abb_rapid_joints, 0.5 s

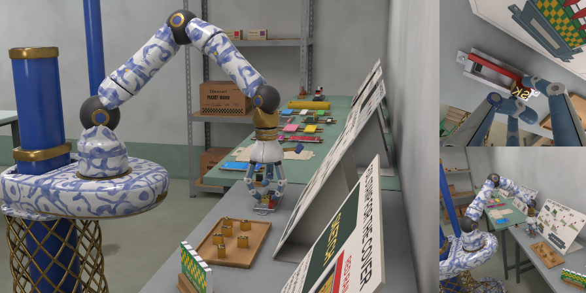R joints -39 41 -40 101 34 49 68, 531 82 37, 2 0 -100, 10 -100 0, 38, tips 0 28 103, 23 13 147, -23 13 146. Torso joints 526. Base. Camera 945 -1113 467, -41 88 -23, 91 42 -2
MoveAbsJ [-39.1,40.9,-39.7,101.3,33.8,48.8,68.2], vmax, fine, tool0;
g_MoveTo 38.1;
Set_thumb [0.0,28.1,102.6];
Set_index [23.3,13.2,146.6];
Set_middle [-22.5,13.4,146.5];
Set_torso [526.1];
Set_base [0.0,0.0,0.0];

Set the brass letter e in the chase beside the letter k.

MoveAbsJ [-40.2,40.3,-41.5,101.2,33.9,50.3,68.0], vmax, fine, tool0;
g_MoveTo 35.8;
Set_thumb [0.0,28.0,102.6];
Set_index [22.1,12.6,146.5];
Set_middle [-21.4,13.0,146.3];
Set_torso [525.2];
Set_base [0.1,-0.1,0.0];
